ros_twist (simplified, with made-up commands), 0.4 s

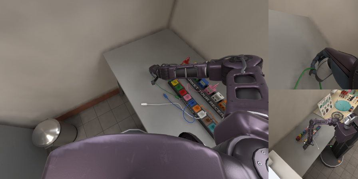R 535 -129 823, 13 -12 -98, 87 50 6, 0, tips 14 35 91, 17 42 92, 5 38 53, -8 36 47, -18 35 43. Base. Head 0 63. Camera 115 -2 1433, 45 0 -89, 0 -100 0

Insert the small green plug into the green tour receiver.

twist: {linear: {x: 0.007, y: 0.023, z: -0.001}, angular: {x: 0.00, y: 0.00, z: 0.00}}
gripper: {position: 0.000}
thumb: {thumb_x: 0.000, thumb_y: 0.000, thumb_z: 0.000}
index: {index_x: 0.000, index_y: 0.000, index_z: 0.000}
middle: {middle_x: 0.000, middle_y: 0.000, middle_z: 0.000}
ring: {ring_x: 0.000, ring_y: 0.000, ring_z: 0.000}
little: {little_x: 0.000, little_y: 0.000, little_z: 0.000}
cmd_vel: {linear: {x: 0.000, y: 0.000}, angular: {z: 0.000}}
head: {pan: 0.00, tilt: 0.00}
